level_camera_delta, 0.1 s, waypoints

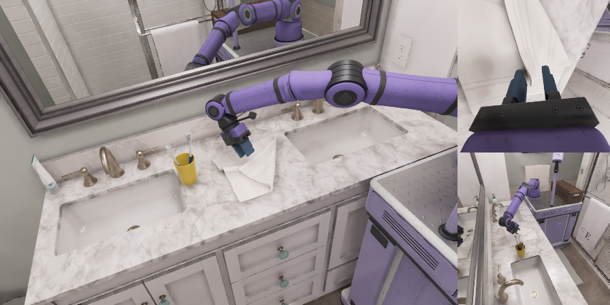R -23 696 851, 41 84 -34, 64 -54 -55, 30. Camera 1669, -8 63 77, 99 12 0

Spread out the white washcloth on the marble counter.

R508526493500500500500
